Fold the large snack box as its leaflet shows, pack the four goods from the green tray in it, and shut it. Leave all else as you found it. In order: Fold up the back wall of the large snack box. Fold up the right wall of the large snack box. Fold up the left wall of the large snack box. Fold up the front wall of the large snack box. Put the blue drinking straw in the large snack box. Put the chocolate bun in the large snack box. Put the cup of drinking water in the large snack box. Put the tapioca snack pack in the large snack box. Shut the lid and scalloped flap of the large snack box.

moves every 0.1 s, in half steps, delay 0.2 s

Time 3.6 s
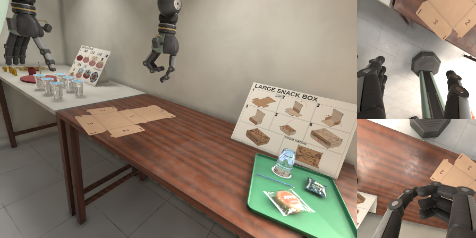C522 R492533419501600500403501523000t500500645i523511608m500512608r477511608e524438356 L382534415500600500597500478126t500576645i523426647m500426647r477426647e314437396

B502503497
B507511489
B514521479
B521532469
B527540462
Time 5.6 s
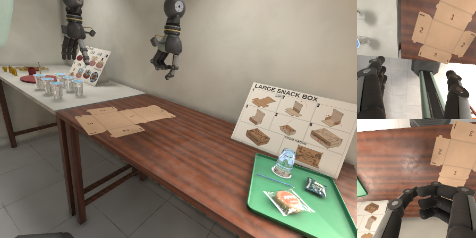C522 R496533433500600500418500558000t500500645i523511608m500512608r477511608e502438363 L391533470500600501582500443126t500576645i523426647m500426647r477426647e321437478

hold
hold
hold
R491514519502492500500 L499498496500454500500t500499500i500501500m500501500r500501500
R483534542504482501500 L498498498500408500500t500496500i500504500m500504500r500504500
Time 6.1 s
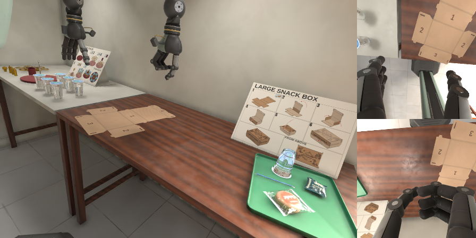C522 R496533434500600500418501558000t500500645i523511608m500512608r477511608e502438363 L391534471500600500582500443126t500576645i523426647m500426647r477426647e321437478

R481558554506474501500 L500500500500390500500t500492500i500508500m500508500r500508500e503510505
R486574552508472501500 L500500502500388500500t500490500i500510500m500510500r500510500
R487586545508472501500 L498498498500388502500t500489500i500511500m500511500r500511500e506502501
R488588537510470500500 L499498496500390502500t500491500i500511500m500511500r500511500e507486495
R483590530510470500500 L501496494500390500500t500492500i500510500m500510500r500510500
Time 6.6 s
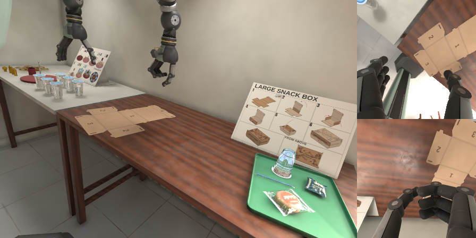C522 R493547446499600504409498541000t500500645i523511608m500511608r477511608e499448375 L391534471501600500597499524114t500567645i523435647m500435647r477435647e321440479

R478590527510470500500e495568532 L501498496502388500500t500494500i500504500m500504500r500504500e504502503
R473588528508470499500e493570531 L498500498500390500500t500494500i500504500m500504500r500504500
R469588532508468499500e484562536 L498500500500388500500t500502500i500501500m500501500r500501500
R461584532508468499500 L498498500500388500500t500494501i500507500m500507500r500507500e506498499
R458574534509468497500 L498498498500388502500t500501499i500501500m500501500r500501500e507488497
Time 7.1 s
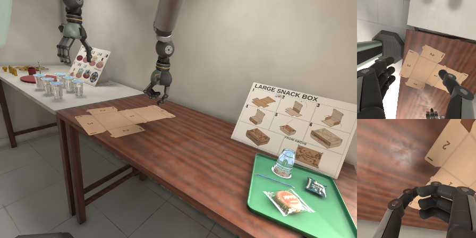C522 R487572455497599510401496513000t500500645i523511608m500511608r477511608e497464384 L391534471501600500529500596094t500557646i523446647m500446647r477446647e321439479

R466556537509472497500 L499498496500388502500t500497499
R478534539507478497500 L501498496500390500500t500494500i500502500m500502500r500502500e502504502
R490516525504486499500e483528520 L500498498500388500500t500498500i500499500m500499500r500499500
L498498498500390500500t500499500
L501498496500388500500e504496499
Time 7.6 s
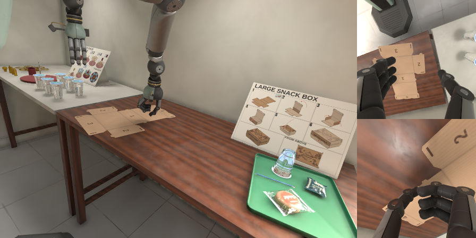C522 R479587466496599515401498488000t500500645i523511608m500511608r477511608e490474393 L391534471501600500432501574088t500554645i523449647m500449647r477449647e321439478

R499496496 L501498496500388500500e507486495
L501498496500388500500
L498498498500390500500
L498498498500390502500
R500498498 L502502500500398500500e503510505
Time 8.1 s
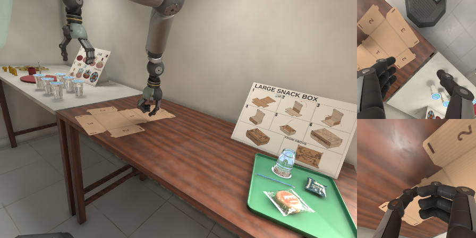C522 R479587466496599515401498487000t500500645i523511608m500511608r477511608e490474393 L391534470501600500402501478089t500554645i523448647m500448647r477448647e320439479

L517518507500432490500
L532536515499468480500
L541554523498486473500
L546568530497490469500
L548574532495490467500
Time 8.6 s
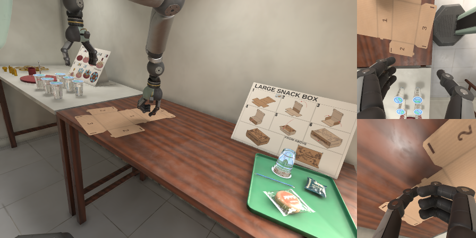C522 R479587466496599515401498487000t500500645i523511608m500511608r477511608e490474393 L396539473510599500435507424089t500554645i523448647m500448647r477448647e318447481

L546574530495490467500
L542574527493490465500
L539572522491490464500
L533568521491490466500
L531564521491490466500
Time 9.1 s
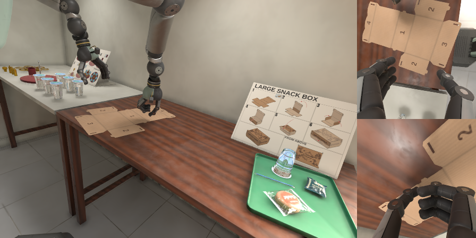C522 R479587466496599515401498487000t500500645i523511608m500511608r477511608e490474393 L409559482539592496447519417089t500554645i523448647m500448647r477448647e310466483

L526560516493490467500e485556496
L522554512493488467500
L519542509495486465500
L514532504497486465500
L507522497499486467500
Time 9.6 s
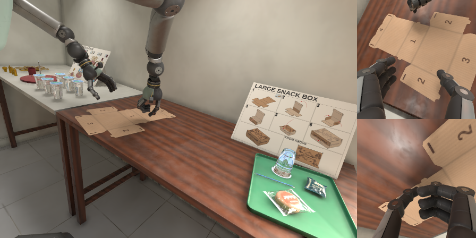C522 R479587466496599515401498487000t500500645i523511608m500511608r477511608e490474393 L417576487565576495463526411089t500554645i523448647m500448647r477448647e305482481

L503514492499484467500
L501506492500486472500
L500504490500490476500
L501500494501494484500
hold
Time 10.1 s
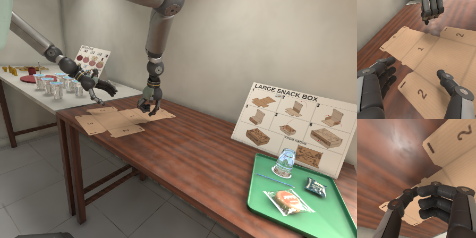C522 R479587466496599515401498487000t500500645i523511608m500511608r477511608e490474393 L419580487583555504483532407089t500554645i523448647m500448647r477448647e299493477

hold
L501498496
hold
hold
R501498496 L499496496
R501496494 L499496494
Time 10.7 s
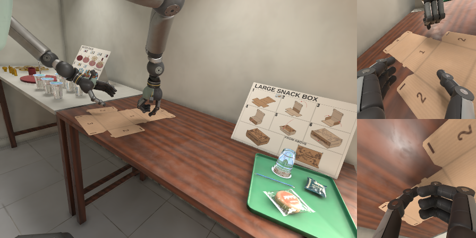C522 R479587466496599515401498487000t500500645i523511608m500511608r477511608e490474393 L419581487586551505486532406089t500554645i523448647m500448647r477448647e298494477

hold
R501498496
hold
hold
R502522498 L500530500
R504544501 L500560500500498500500
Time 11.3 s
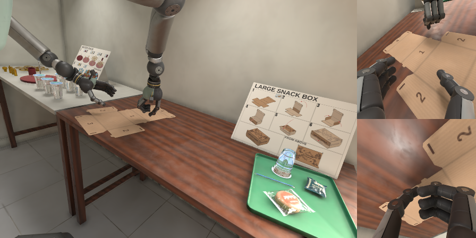C522 R479587465496599515401498487000t500500645i523511608m500511608r477511608e491474392 L419580486586551505486532406089t500554645i523448647m500448647r477448647e298494477

R502548500 L500564498
R498536500 L500546498
R492524497 L498534498
R486512498 L499524496
R478510497
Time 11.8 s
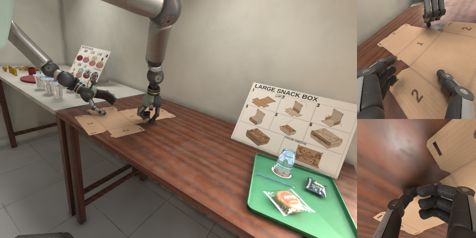C522 R479597466496599515401498487000t500501645i523511608m500511608r477511608e488481394 L419593486586550505487532406088t500554645i523448647m500448647r477448647e303502476

R476508498t500499501 L500518500t500503500
R474508500t500498501
R472508500 Lt500505500
R474510500500498502500 Lt500506500
R478510501
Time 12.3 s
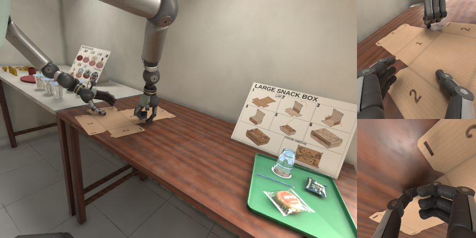C522 R475597466497599516401499487000t500497646i523511608m500511608r477511608e487482395 L419594486586550504487530405086t500552645i523448647m500448647r477448647e304502476

R481508503497498506500 Lt500507500
R483504503495498507500t500504499
R485498504494498509500t500505499 Lt500507500
R487492504494498511500t500507498 L498516498t500508500
R489484502496500510500 Le512506502
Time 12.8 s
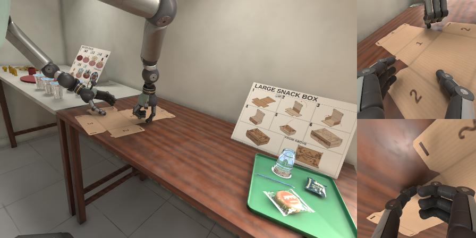C522 R474596466495599512401496487002t500492648i523511608m500511608r477511608e486481397 L419594486586550504487530405087t500553645i523448647m500448647r477448647e304502476

R490476500497500508500t500510496
R488472498t500512496 Lt500508499
R486474496t500513495
R488482496t500514494
Rt500516493
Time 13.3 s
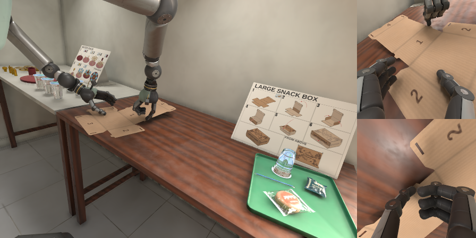C522 R473591466490599509401492487004t500490650i523511608m500511608r477511608e486479396 L419593487586550504487530405089t500554645i523448647m500448647r477448647e304502477

Rt500517492
Rt500518491
R488496498t500519490
R485488494t500520489
R479480491502498500500t500521489
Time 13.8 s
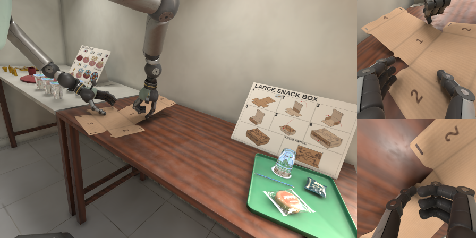C522 R473590466491599509401492488001t500493648i523511608m500511608r477511608e487478396 L419593487586550504487530405089t500554645i523448647m500448647r477448647e304502477

R476478486507498497500t500521488e514478490
R472478483511498492500t500521487
R470482483514498488500t500521487
R468488483514498486500
R466492483519500481500 Lt500508500
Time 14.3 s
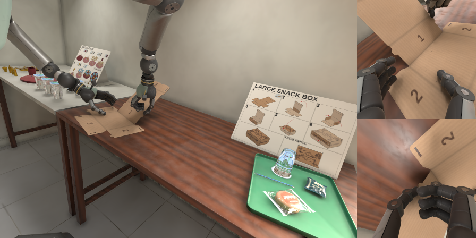C522 R471584462499599517401501487000t500501644i523511608m500511608r477511608e491472392 L419593487586550504487530405089t500554645i523448647m500448647r477448647e304501477

R464494482524500477500
R462496482524498475500
R462498482524498473500t500511493
R462502482526500474500t500509495e485524518
R464506484526500476500t500508496e482536522
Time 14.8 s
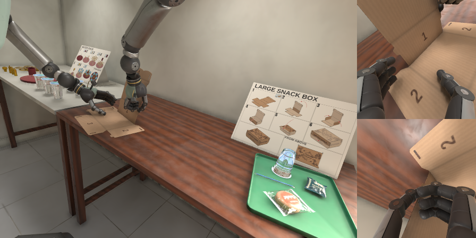C522 R467581457522591536404527489000t500507641i523511608m500511608r477511608e492469391 L419593487586550504487530406089t500554645i523448647m500448647r477448647e304501477

R466508485524498473500t500507497e467540531
R468512485525500472500t500506497e453548543 L501518496506500503500
R468516483524500473500e443560544 L503518496506510503500t500509499
R470516485524500475500t500505497e439574541 L509518495506522501500
R479514493515500484500t500504498e455556529 L513518496506530501500
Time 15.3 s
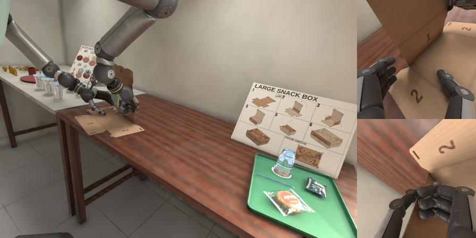C522 R460581452543571556415553499000t500506641i523511608m500511608r477511608e483479399 L419593487586550501484530406089t500554645i523448647m500448647r477448647e305501477

Rt500503499 L515518496506534503500t500510499
R497506506502500500500t500502499 L513518494506532503500
R499504504500500502500t500501500 L509518493506528503500
R505504507493500509500t500501500 L505518493506522501500
R510500512485500516500t500500501 L501518494506514501500
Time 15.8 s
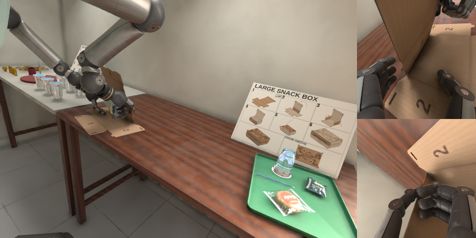C522 R458582451547564561419558502000t500504642i523511608m500511608r477511608e478486402 L423593486583550477458530414090t500555645i523448647m500448647r477448647e314500480

R516498513483500520500t500500501
R517494511483498520500t500500501 L497518495508502501500t500508499
R520490503483498518500t500500501 L495518495
R523484496488500514500t500500501
R527482482493500509500t500498501
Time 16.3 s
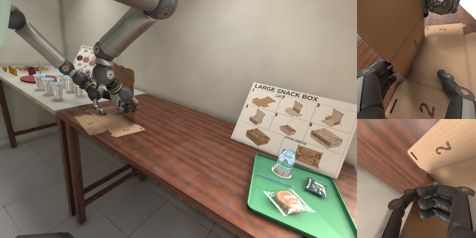C522 R462580454537578551411545495000t500503644i523511608m500511608r477511608e488475395 L424593486582550471453530417090t500556645i523447647m500448647r477448647e316500481

R526484474497500504500e529480470 Lt500507499
R518492478503508509500t500498500e522488479
R508498489504518513500e513502484
R501502492505526519500e512510486
R502504490507530521500
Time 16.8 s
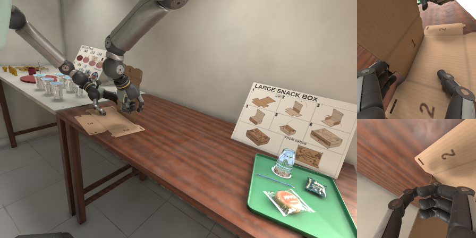C522 R467578449532582548407537500000t500501645i523511608m500511608r477511608e495471388 L424593486582550471452530417090t500555645i523447647m500448647r477448647e316500481

R502506486505532521500
R501506484505532521500
R501508484505532519500 Lt500507500
R501508484503532519500
R500508486503534519500 Li500501500
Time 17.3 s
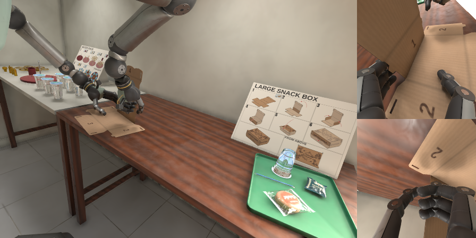C522 R467579446530585543406518529000t500500645i523511608m500511608r477511608e498475383 L424593486582550471453530417090t500555645i523447647m500448647r477448647e316500481

R500508486503534519500 Lt500506499i500501499
R501508484503532519500e508508489
R501508484503532519500
R499508484503534517500 Li500501500
R498508486503534517500
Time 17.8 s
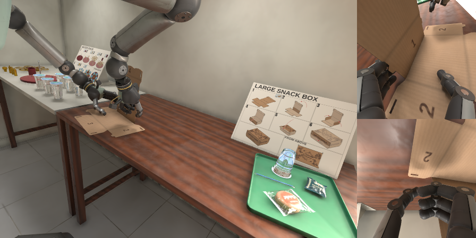C522 R467582442527589537418500557000t500500645i523511608m500511608r477511608e500478380 L424593486582550471452530417090t500555645i523447646m500448647r477448647e316500481

R500506486503534517500
R501506484503534517500
R500506486505534517500
R501508484505532519500 Li500501501
R501508482503532519500
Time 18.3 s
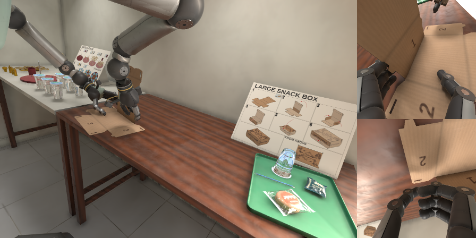C522 R467584438523592533442486580000t500500645i523511608m500511608r477511608e503483376 L424593486582550471452530417090t500555645i523447646m500448647r477448647e316500481

R501506480503534517500e511510480 Lt500506500
R502506476505534517500e512508474
R502506474505532519500e518506464
R505508468505528517500
R505510466504522515500
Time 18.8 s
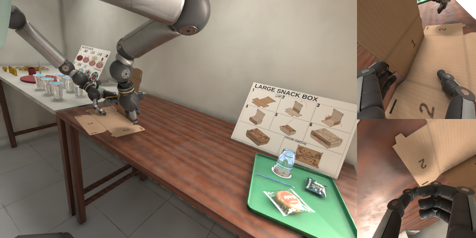C522 R467586432517594530472475593000t500500645i523511608m500511608r477511608e506485369 L424593486582550471452530417090t500555645i523447647m500448647r477448647e316500481

R503508478503514509500
hold
hold
hold
Lt500506500
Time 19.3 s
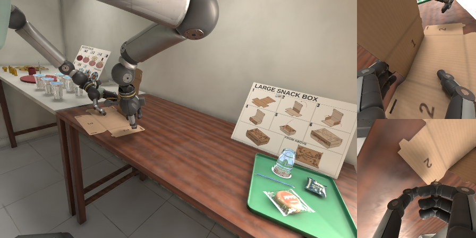C522 R468587428514594531485471595000t500500645i523511608m500511608r477511608e509487363 L424593486582550471452530417090t500555645i523447647m500448647r477448647e316500481

hold
R500500500 Li500502500
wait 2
R497524506500498502500
R494544509
R495548507500498500500
R495538505 Li500501500
R493524507
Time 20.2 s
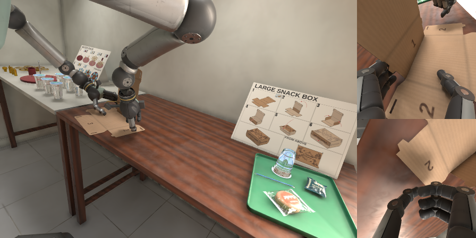C522 R467594429513594531484472595000t500500645i523511608m500511608r477511608e507492364 L424593486582550471452530417090t500555645i523447647m500448647r477448647e316500481

R491512509
R488506512
R488504512t500498502
R488504512t500497502
R488504510t500497502
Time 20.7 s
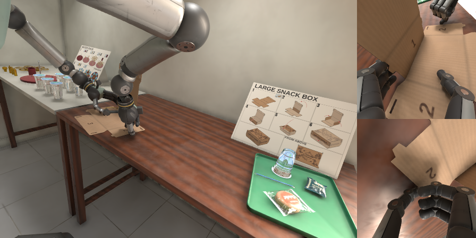C522 R465598431514594531483472594000t500502643i523511608m500511608r477511608e505494366 L424593486582550471452530417089t500555645i523447647m500448647r477448647e317500481

R489500508t500498502
R489492508e498492510 Li500500501
R489482506e498486510
R489472506e501486506
R489466506505498505500t500504499e507482493 Li500501500
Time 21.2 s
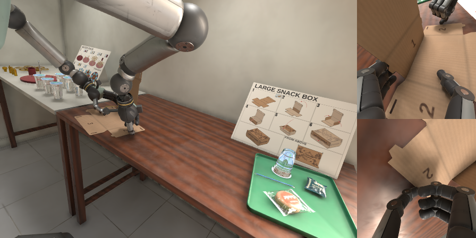C522 R465596432514594531483472594000t500496647i523511608m500511608r477511608e505493368 L424593486581550471452530417090t500555645i523447647m500448647r477448647e316500481

R487464508509496507500e513482482 Li500502500
R486462510510494512500t500507498
R484464514512494514500t500508497
R481468517514494512500
R477472521514494512500t500509496
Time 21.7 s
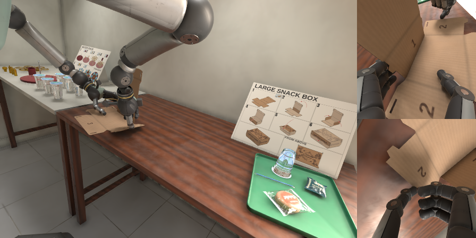C522 R463588434508593536482466592000t500494649i523511608m500511608r477511608e508489362 L424593486581550471452530417090t500555645i523447647m500448647r477448647e316500481

R476478525514494514500t500510496 Li500502500
R476484525512496514500t500509496 Li500502499
R480494525511496510500t500506497 Lt500506499
R482500524509496507500t500503498
R483500518505498505500t500502498
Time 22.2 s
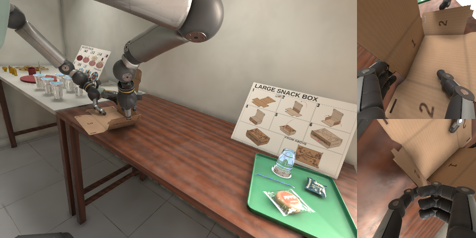C522 R458582439497589546482454587000t500504644i523511608m500511608r477511608e510489357 L424593486581550471452530417089t500555645i523448647m500448647r477448647e316500481

R481500515t500501499
R484498514t500499500
R488496512t500498501 Lt500505500i500500501
R488496512t500498501
R486498512t500499501
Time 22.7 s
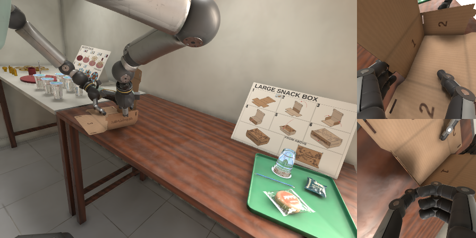C522 R455582443494587549483451585000t500504643i523511608m500511608r477511608e509491359 L424593486581551471452530417090t500555645i523448646m500448647r477448647e316500481

Rt500499500 L495516495511500496500
R489498508t500501500 L495514495514500490500
R489498508 L493512495516498488500i500501500
R487498508 L493512495516498490500
R486498510t500504499 L495516495i500503500
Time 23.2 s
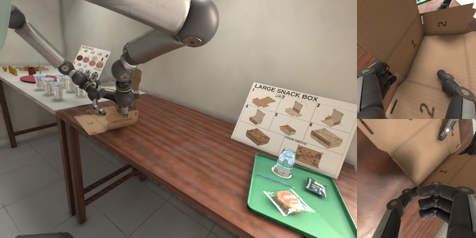C522 R454582444494587549482451585000t500498646i523511608m500511608r477511608e509491361 L424593485583548472453534419090t500555645i523445647m500448647r477448647e315500480

R484498512t500505498e496496515 L497518495508500499500t500504500i500504500
R482498513t500506498 L499518496506500501500
R482500513t500507497 L499518494506500501500i500505501
Rt500508497 Li500505501
Rt500509496 L501518492i500506501
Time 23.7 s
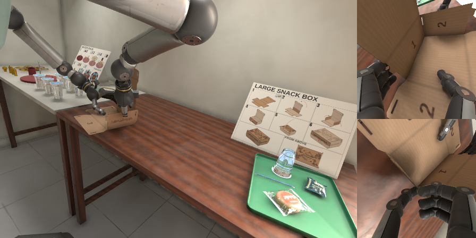C522 R453581445495587549482451586000t500496647i523511608m500511608r477511608e508490363 L423593486583548473453534418090t500555645i523445646m500448647r477448647e315500480

R491500503t500510496 Lt500504501
R499502496t500511496 Li500506501
R504502490t500511495 Li500506501
R508502487
Lt500504500
